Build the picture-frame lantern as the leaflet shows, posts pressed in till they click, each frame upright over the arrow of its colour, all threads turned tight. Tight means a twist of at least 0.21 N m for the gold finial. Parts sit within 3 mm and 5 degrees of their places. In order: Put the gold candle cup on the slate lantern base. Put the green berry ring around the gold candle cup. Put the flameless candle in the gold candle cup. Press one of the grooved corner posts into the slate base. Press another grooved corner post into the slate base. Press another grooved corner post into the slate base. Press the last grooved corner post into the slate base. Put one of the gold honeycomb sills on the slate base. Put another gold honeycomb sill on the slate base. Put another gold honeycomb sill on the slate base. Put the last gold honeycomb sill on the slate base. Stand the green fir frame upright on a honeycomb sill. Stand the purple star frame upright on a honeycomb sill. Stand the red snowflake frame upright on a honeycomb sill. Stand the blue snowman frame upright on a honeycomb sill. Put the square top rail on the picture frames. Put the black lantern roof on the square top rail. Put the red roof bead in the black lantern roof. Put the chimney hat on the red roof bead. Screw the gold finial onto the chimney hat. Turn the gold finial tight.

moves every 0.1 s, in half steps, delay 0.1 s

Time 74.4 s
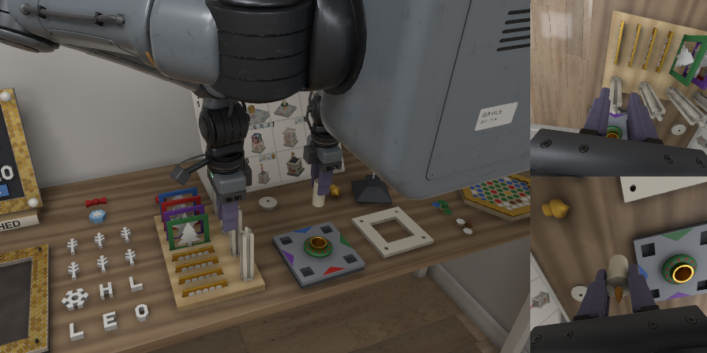C534 R537664476499600500535500406029e601563495 L486646425500600500464500593026e425540403

R492494404
R493494414
R494496426e463508488
R494498441e460494491
R495502456e462488493
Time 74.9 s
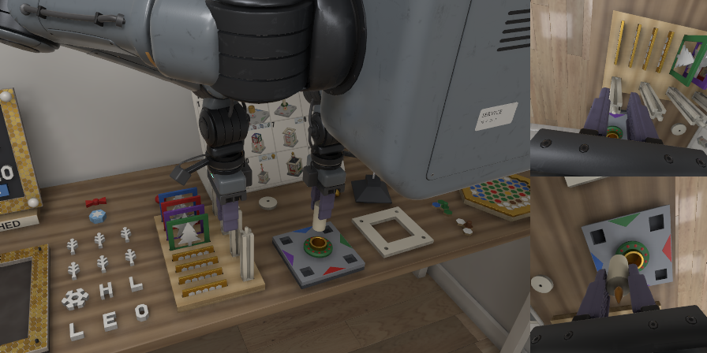C534 R535662454499600500535500406029e591566492 L486646425500600500464500593026e425540403

R498508473e475496493
R500514485
hold
hold
hold
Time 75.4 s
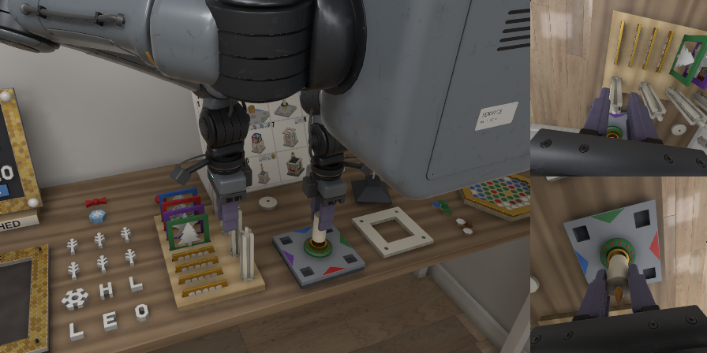C534 R535664450499600500535500406029e588566491 L486646425500600500464500593026e425540403

hold
R501508502
R501514502
R500516500
R500516500
R500520500
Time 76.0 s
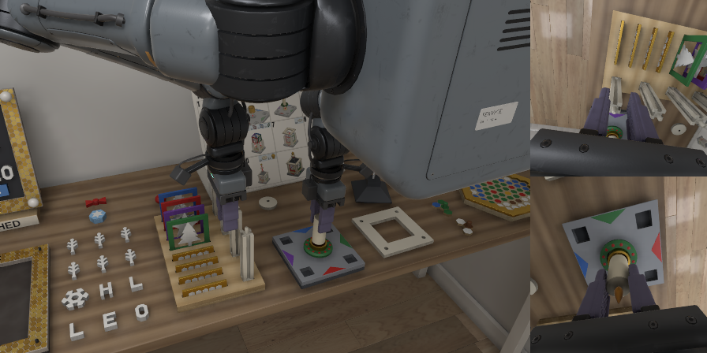C534 R535667450500600500535500406029e588568491 L486646425500600500464500593026e425540403

R500524500
R500526500
R500524500
R500520500
R500514500
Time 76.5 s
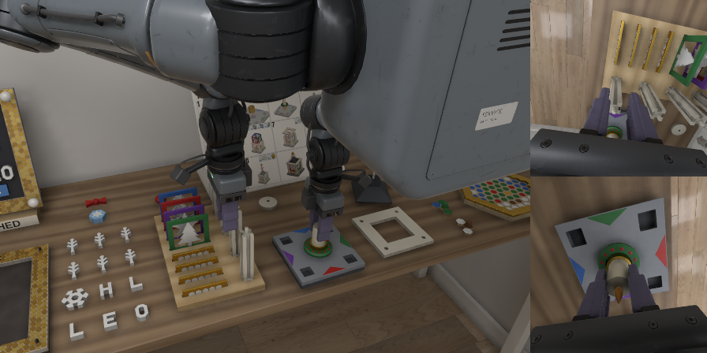C534 R535674450500600500535500406029e588571489 L486646425500600500464500593026e425540403

R500506500
hold
hold
R500500500
hold
hold
hold
R500500500500500500515
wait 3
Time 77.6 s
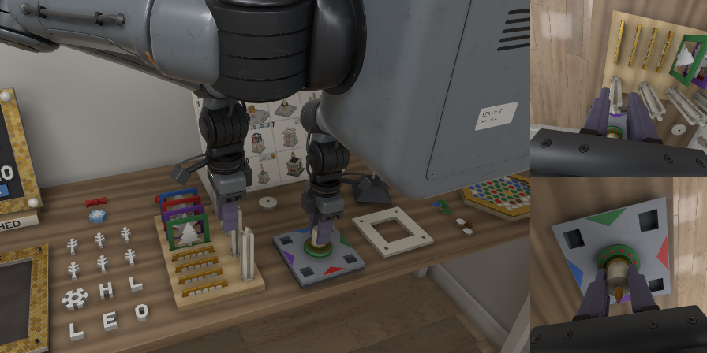C534 R535675450500600500535500406029e588572489 L486646425500600500464500593026e425540403

hold
hold
R500492500 L507498502
R500470500 L526492509
R509452503500500500512 L540490515
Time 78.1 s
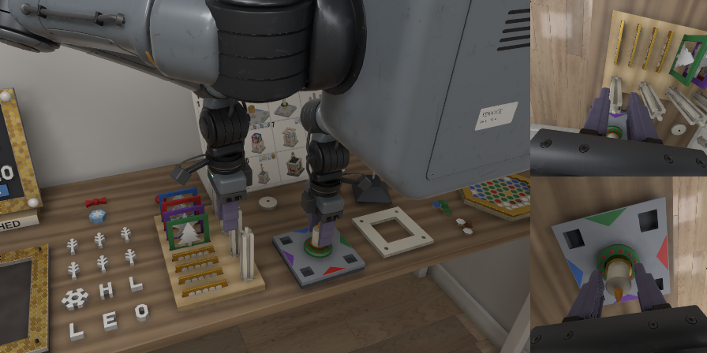C534 R535673450500600500535500406044e589570490 L487645425500600500464500593026e426540406

R530450508 L540494515
R556466512 L531500511498500501500
R582494517499498498500 L516508505
R599514522e591490518 L507512502
R603522523500498500500e600490511
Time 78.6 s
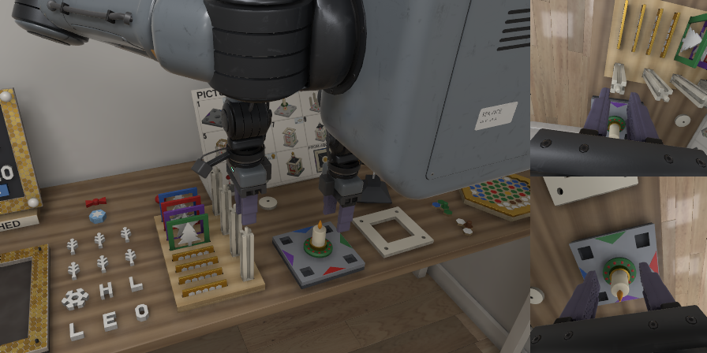C534 R550666453500600500536500407056e605565495 L495645429500600500464500593026e432542414

R603522523e608492504
R605522520500498500500e610490498
R603520523
R601520523500498500500
R596520521
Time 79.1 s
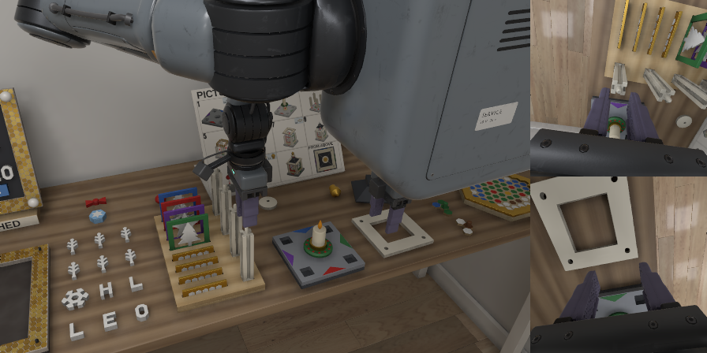C534 R578671460500600500538500407056e636562494 L495646429500600500464500593026e432542414

R587518517500498500500e601492463
R572514518e588494460
R559512513e567492467
R545510511e551496470
R531506507e539500476
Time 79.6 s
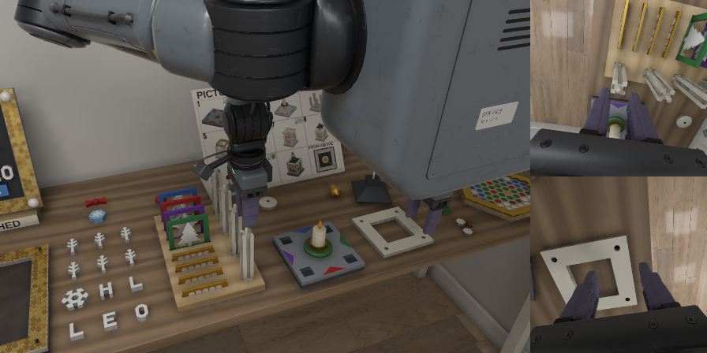C534 R599676465500600500539500408056e658560484 L495646429500600500464500593026e432542414

R520504504e524500484
R509502501e510500493
hold
hold
hold
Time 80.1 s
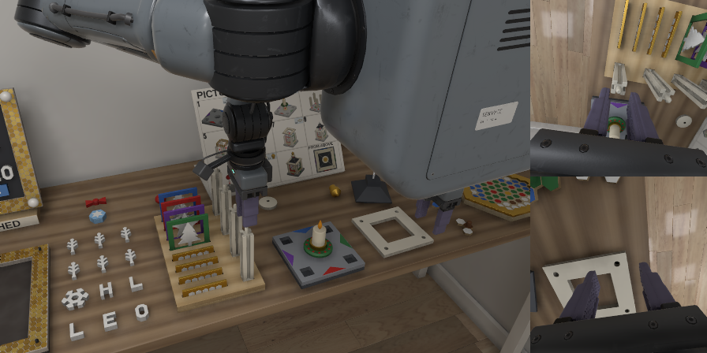C534 R603676466500600500539500408056e661560482 L495646429500600500464500593026e432542414

L500516500502502499500
L498530501
L499532498501500498500
L499526498
L499520498
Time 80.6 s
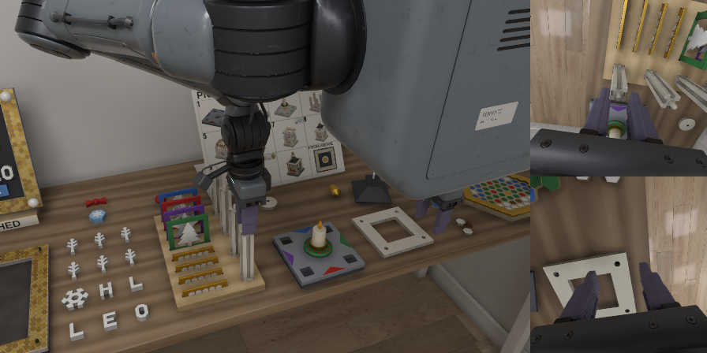C534 R603676465500600500539500408056e661560482 L495652428501600501465500594026e431546413

L501512502
hold
hold
L500500500500500500474
hold
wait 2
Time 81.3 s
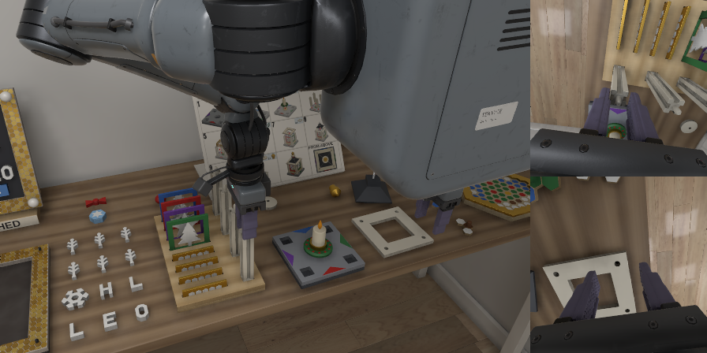C534 R603676466500600500539500408056e661560482 L495654429501600501465500594025e431547413

hold
hold
L500496500e501492504
L500480500e499478504
L502462501e501472504
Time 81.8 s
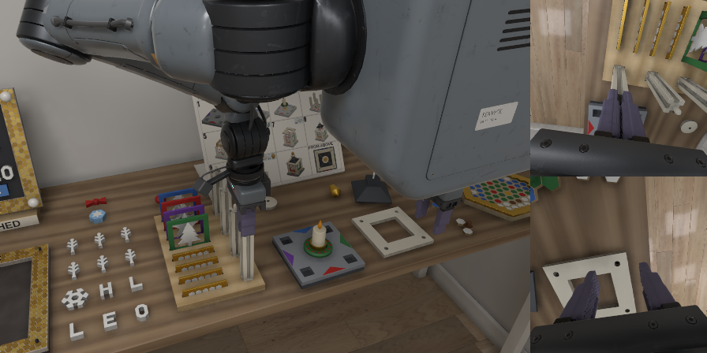C534 R603676465500600500539500408056e661560482 L495653428501600501465500594007e431545414

R500500500500498500500 L516446504
L538438507
L567446515
L591460522499498502500
Re502500499 L601468523e594486588
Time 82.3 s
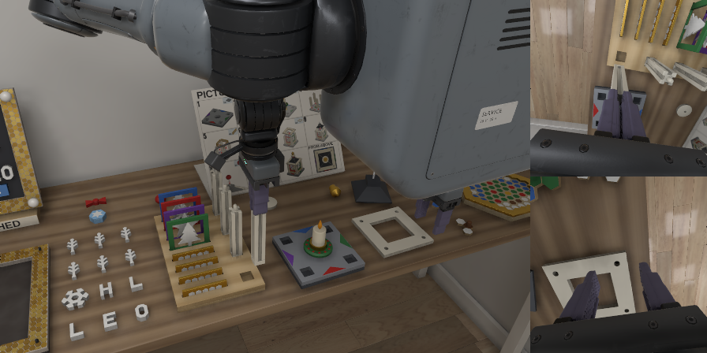C534 R603676465500600500539500408056e661560482 L503640430501600501465499594007e437539421

Re502500499 L601468523500498500500e602466580
L599468524500496500500e607458568
L601472523e601470555
L599494522e599502543
L592520520500498500500e588522536
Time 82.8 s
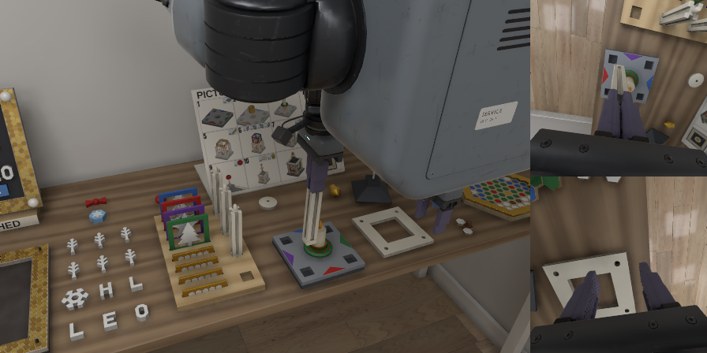C534 R603676466500600500539500408056e661560482 L534631438500600500462500593007e471532445

L578540516e579536526
Re498500501 L560548513e564538516
L543546510e547536509
L530540508500498500500e533530505
L516532505e517530501
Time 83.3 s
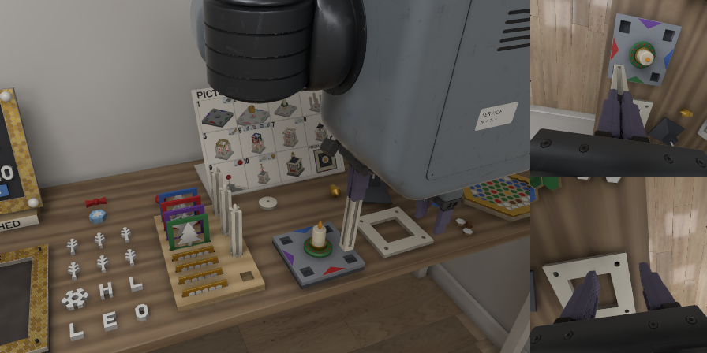C534 R603676466500600500539500408056e661560482 L552642442500600500461500592007e487542449

L505524503e499530498
L500512500
hold
hold
hold
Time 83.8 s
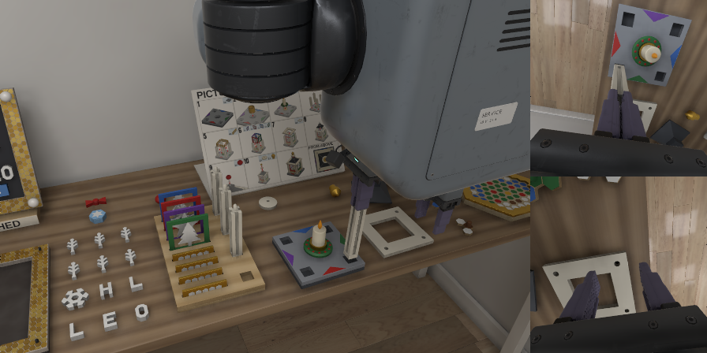C534 R603676466500600500539500408056e661560482 L553646442500600500461500592007e488546449

L501506502
L501512504
L502514501
L502514501
L500516500
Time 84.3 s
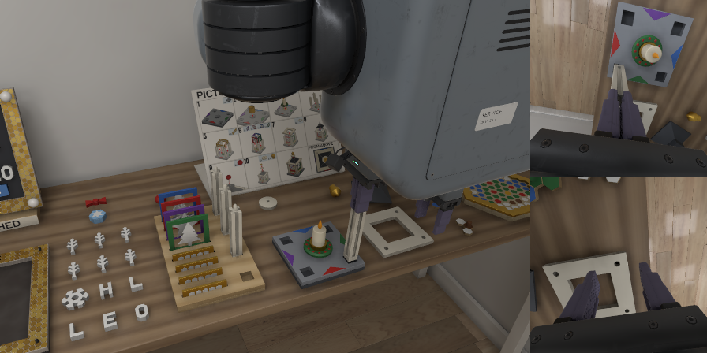C534 R603676465500600500539500408056e661560482 L553649443499600500461500592007e488547449

L500516500
L500518500
L500518500
L500518500
L498524499
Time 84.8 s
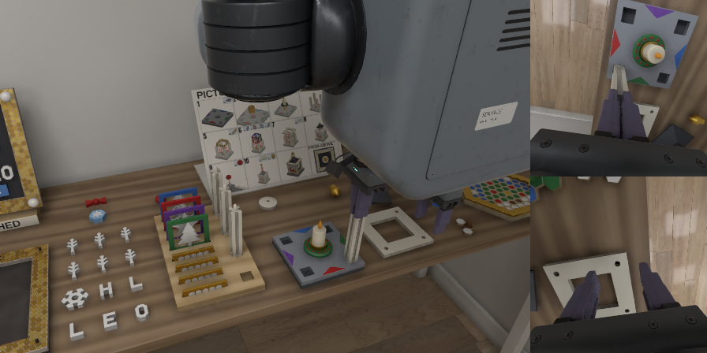C534 R603676466500600500539500408056e661560482 L554653443500600500461500592007e489550449

hold
hold
hold
hold
L502510501
L502502501500500500513
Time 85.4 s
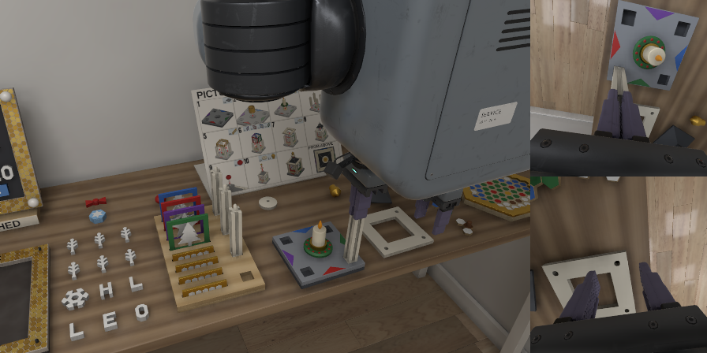C534 R603677465500600500539500408056e661560482 L553653443500600500461500592007e488550448

L503500503
hold
hold
L499496498500500500500
L499482498
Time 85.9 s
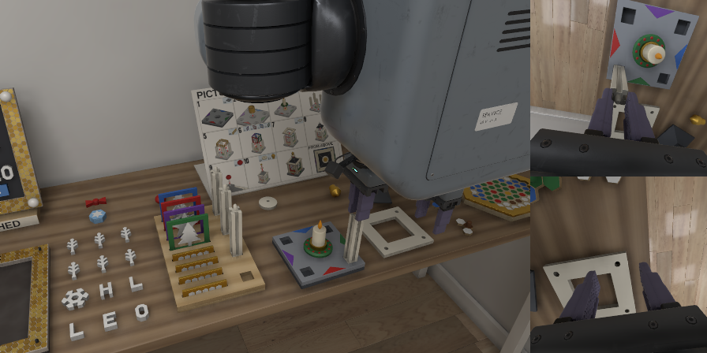C534 R603676466500600500539500408056e661560482 L554653443500600500461500592020e489550449

L496468501500500500506
L478462509
L452462515e455462495
L428476524
L411494529500502500500
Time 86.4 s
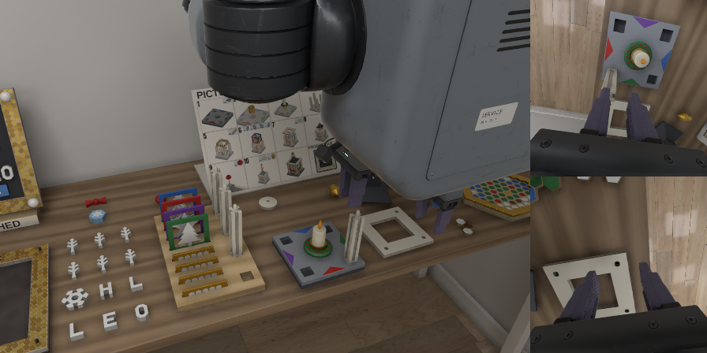C534 R603676466500600500539500408056e661560482 L544643446500600500461500592026e478542447

L402500530
L403500532500502500500
L401500532e419478462
L401500532e425476460
L401500532500502500500e433480458
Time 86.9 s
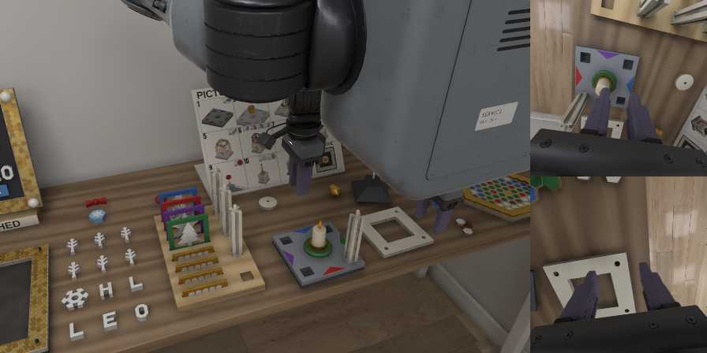C534 R603676466500600500539500408056e661560482 L519643454500600500462500593026e459538439

L403500532e438486456
L407500531e448484460
L411500529
L418498527500502500500
L429500522
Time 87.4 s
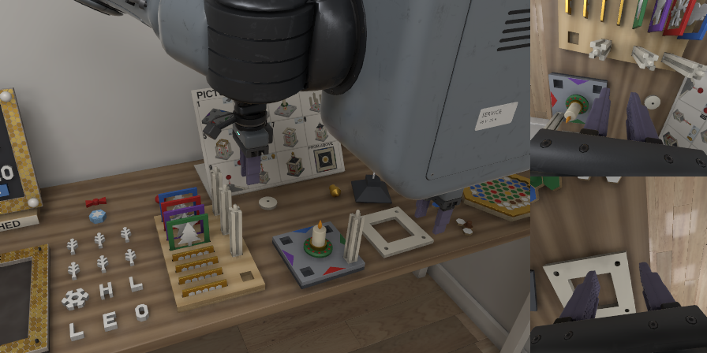C534 R603676466500600500539500408056e661560482 L491643463500600500464500593026e441533426

R500500500 L445502517
L457506515
L474510510
L489514504
L498510501
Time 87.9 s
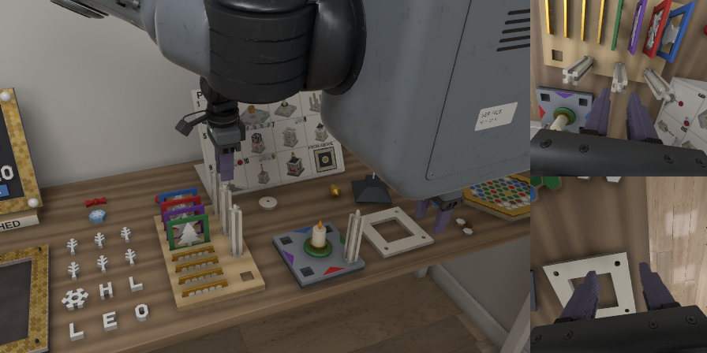C534 R603676466500600500539500408056e661560482 L481645466500600500464500593026e438534422

L500504500
hold
hold
L500514500502500499500
L498528501
L498532501
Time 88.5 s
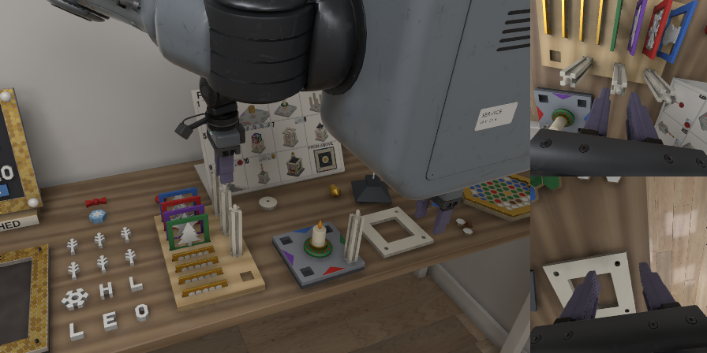C534 R603676466500600500539500408056e661560482 L480648466500600500464500593026e438536423

L502528499e506514505
L500520500e506506506
L500512500
hold
hold
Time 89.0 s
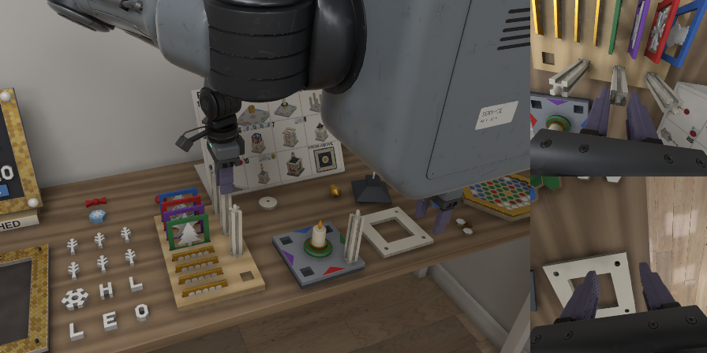C534 R603676466500600500539500408056e661560482 L480654466500600500464500593026e439538424

L500500500502502499474
hold
L499500498500500500500
L500500500
hold
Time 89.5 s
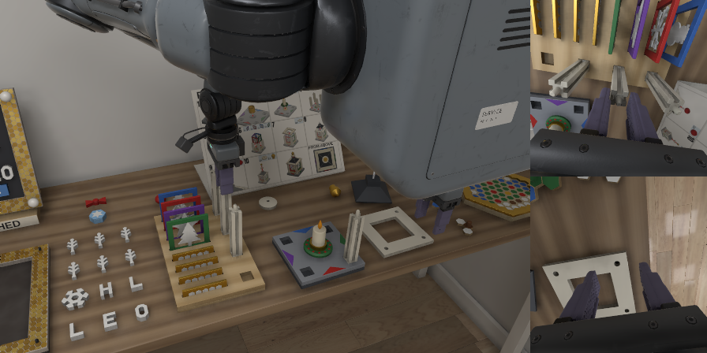C534 R603676466500600500539500408056e661560482 L480654466501600501465499594019e439538423

hold
L500496500
L500480500
L502462501
L517452501
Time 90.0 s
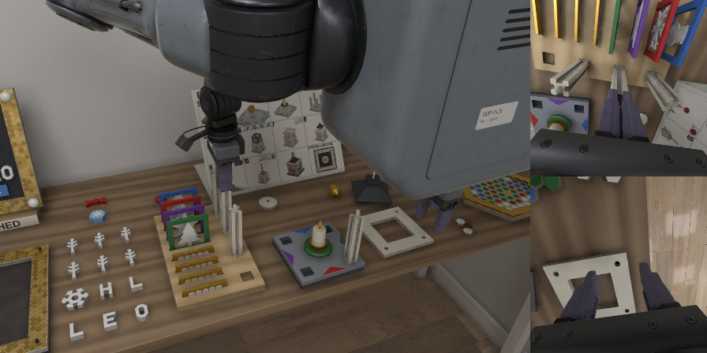C534 R603676466500600500539500408056e661560482 L480652466501600501465499594007e439537423

L538450501
L569468500498498501500
L592490501e553502549
L603500502500498500500e560506553
L603500502500498500500e561508550
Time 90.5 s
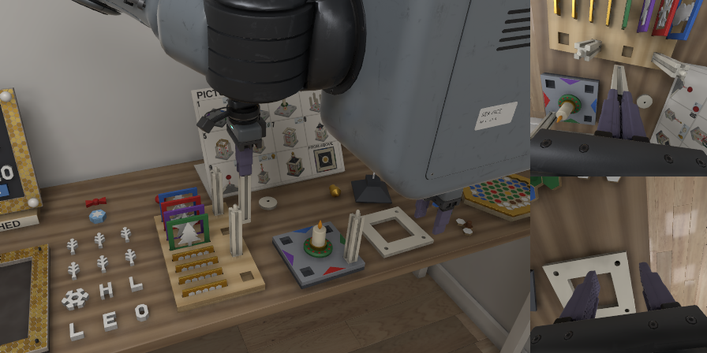C534 R603676466500600500539500408056e661560482 L495642466500600501464500593007e445533429

L601500502e569512548
L601502501500498500500
L599500501
L593500503500498500500
L583500504
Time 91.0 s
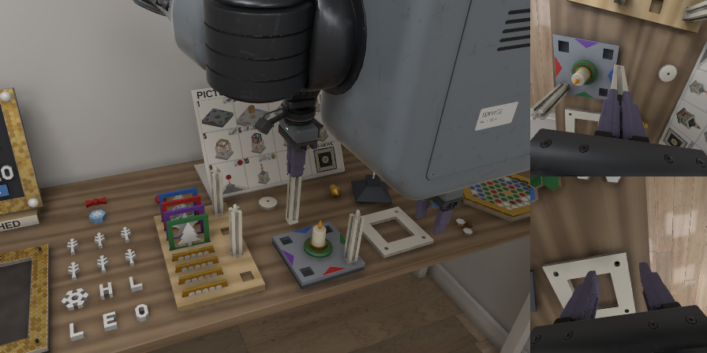C534 R603676466500600500539500408056e661560482 L525642467500600501462499592007e468538444

L571500501500498500500e561504521
L556506499
L542512500
L523516501
L509516501
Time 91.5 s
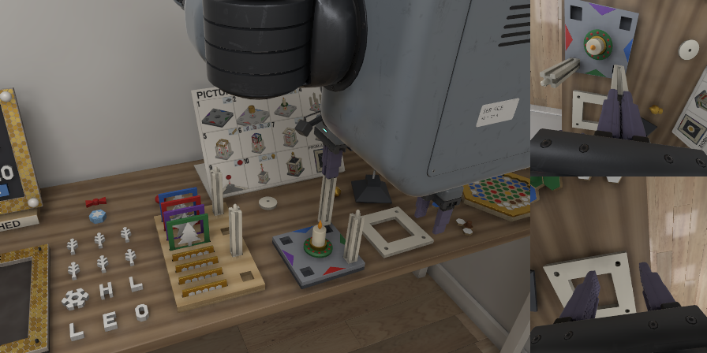C534 R603676466500600500539500408056e661560482 L542644467500600500461500592007e480541448

L500510500
hold
hold
hold
L501508502
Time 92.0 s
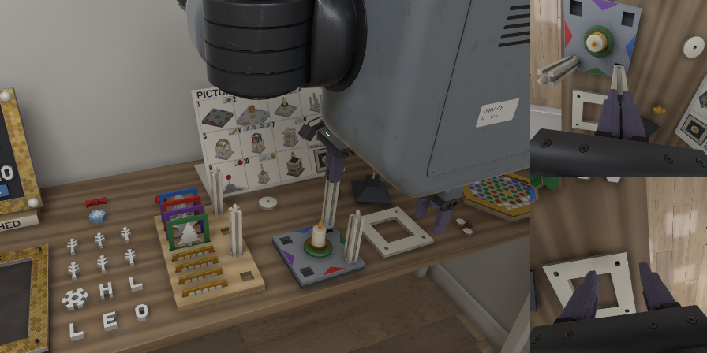C534 R603676466500600500539500408056e661560482 L542646468500600501461499592007e481542448

L501514504
L501516502
L499514502
L500514500
L500516500
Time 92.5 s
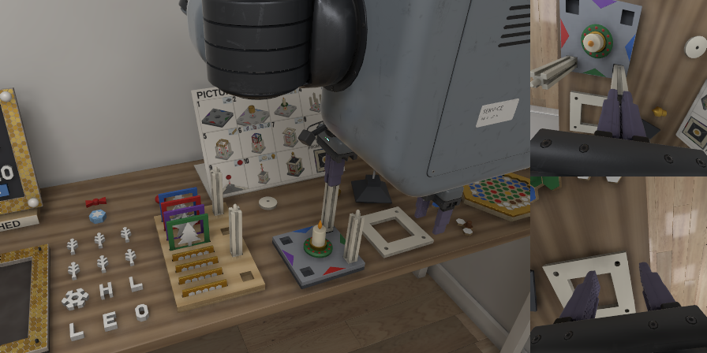C534 R603676466500600500539500408056e661560482 L542650468500600500461500592007e482545448

L500520500
L500518500
L500518500
L501522502
L501522502
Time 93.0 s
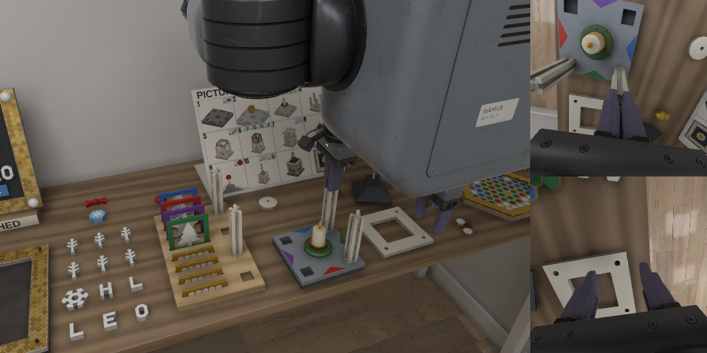C534 R603676466500600500539500408056e661559482 L542653468500600500461500592007e482546448

hold
hold
L501510502
L501502502500498500513
L501500502
hold
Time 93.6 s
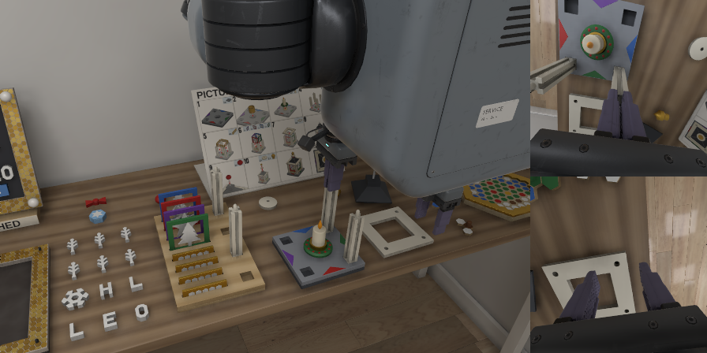C534 R603676465500600500539500408056e661560482 L542653468500600500461500592007e482547448

hold
hold
hold
hold
hold
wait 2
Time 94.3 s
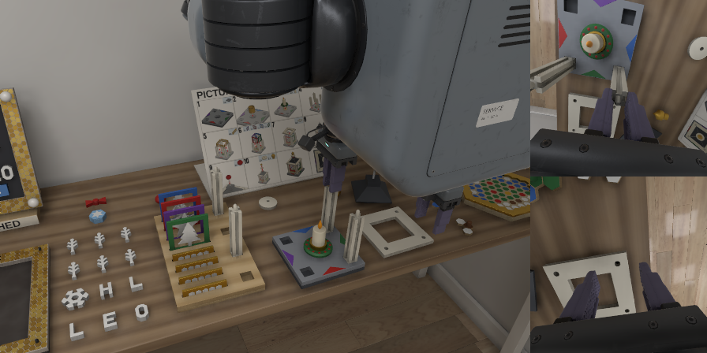C534 R603676466500600500539500408056e661559482 L542653468500600500460500592020e482547448

L500496500
L500482500
L496468499500500500506
L476462491500502500500e472466496
L450464482
L422476472
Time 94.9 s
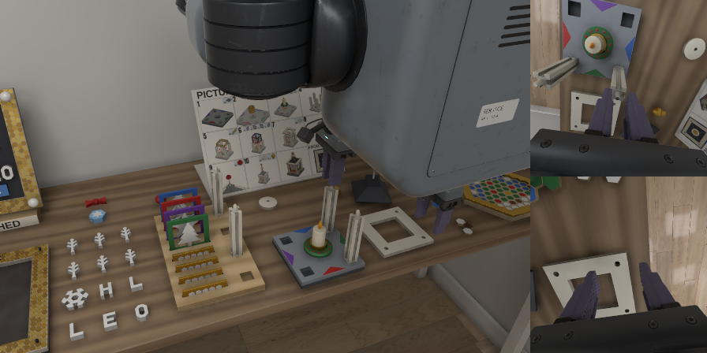C534 R603676466500600500539500408056e661560482 L539646467500600500461500592021e475540446

L403492465500502500500
L397500463e408482459
L398500462500502500500
L401498463
L403500463498502501500
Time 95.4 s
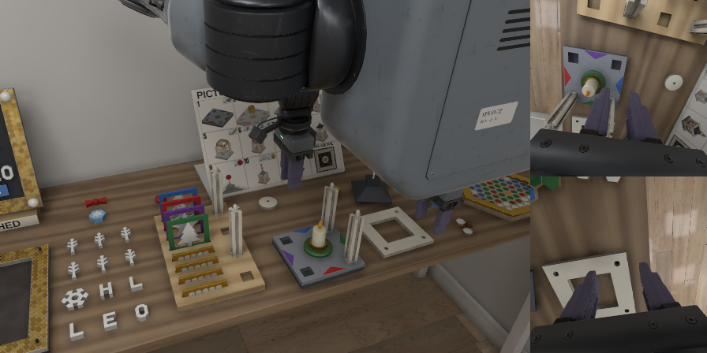C534 R603676466500600500539500408056e661560482 L512643457500600501462500593026e450536433

L412500466
L424500471500502500500e444484446
L436502476500502500500
L450502482
L472510490
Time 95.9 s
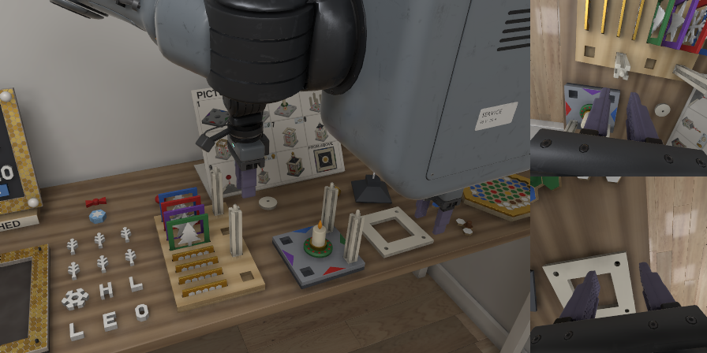C534 R603676465500600500539500408056e661560482 L491643448500600500464500593026e435533419

L486516496
hold
hold
L501500502
hold
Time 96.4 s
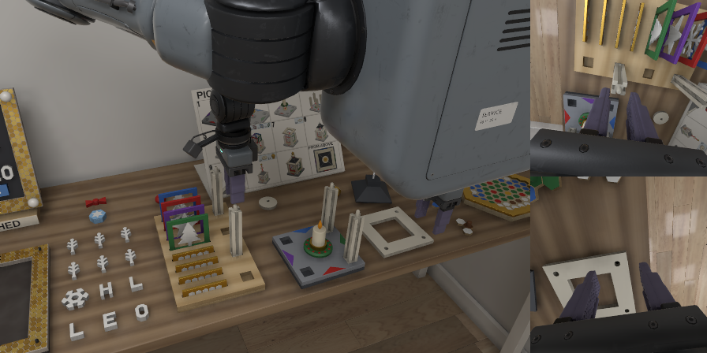C534 R603676466500600500539500408056e661560482 L488646447500600500464500593026e434534418

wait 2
L499516498500502500500
L499530498498504501500
L500532500
L500528500
L498520501
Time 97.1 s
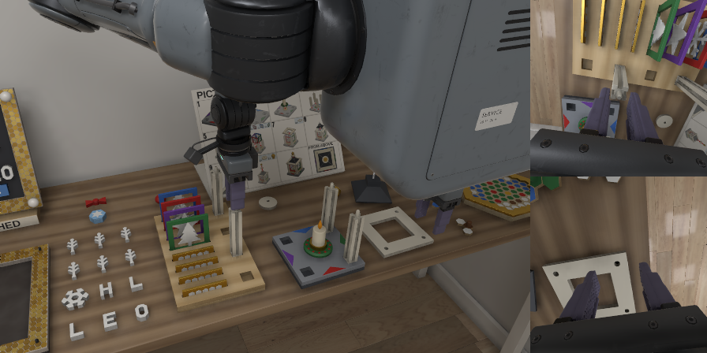C534 R603676466500600500539500408056e661560482 L488651447500600499466501594026e435539419

L500512500
hold
hold
L500500500500500500474
hold
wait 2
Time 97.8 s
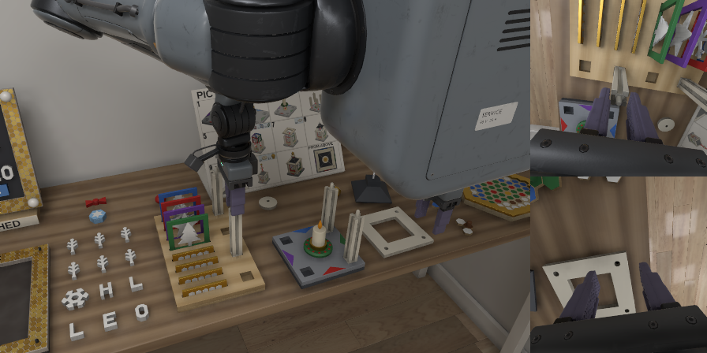C534 R603676466500600500539500408056e661560482 L488654447500600499465501594026e436540420

hold
hold
hold
hold
L500496500
L500480500
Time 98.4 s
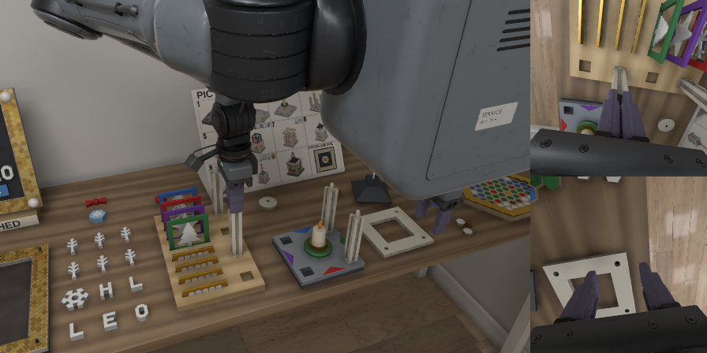C534 R603676466500600500539500408056e661560482 L488654447500600499465501594007e436540420

L502462499e495472497
Re498500501 L519452492e502466501
L541450483500498500500e512474513
L569468473e531490534
L589490464500496500500e549506552
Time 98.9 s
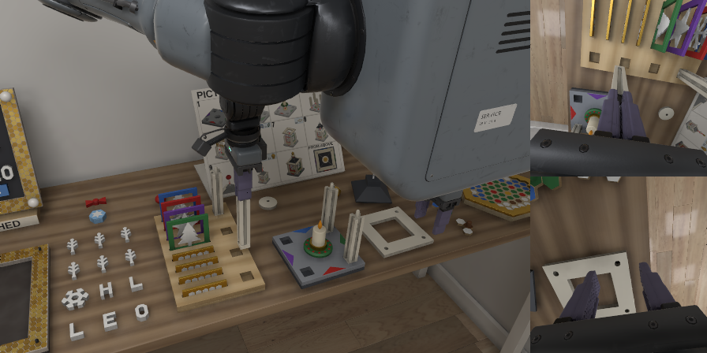C534 R603676465500600500539500408056e661560482 L496642443500600499465500594007e438533423

L599500461
L596502460500496500500
L586500465
L575500471499498498500
L560506477499498498500
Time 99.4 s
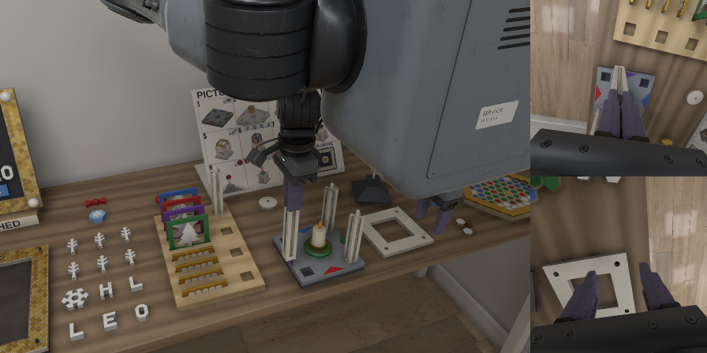C534 R603676466500600500539500408056e661560482 L521642434500600500462500592007e456539438

L545512482500498500500
L524516490
L510516497e514510506
L501510498e505502503
hold
